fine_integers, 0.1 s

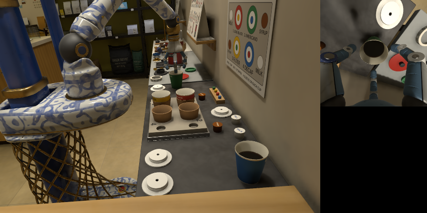R 439 381 117, 0 -1 -100, 6 100 -1, 91, tips 0 -53 147, 46 26 147, -47 27 147. Base. Camera 369 -808 453, -3 90 -43, 100 -1 -9
43885,38128,11675,912,31396,-105,9063,0,-5342,14658,4581,2620,14688,-4656,2687,14688,0,0,0

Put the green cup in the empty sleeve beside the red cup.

43796,38114,11146,910,31390,-88,9171,0,-5362,14658,4609,2644,14689,-4686,2703,14688,6,14,1
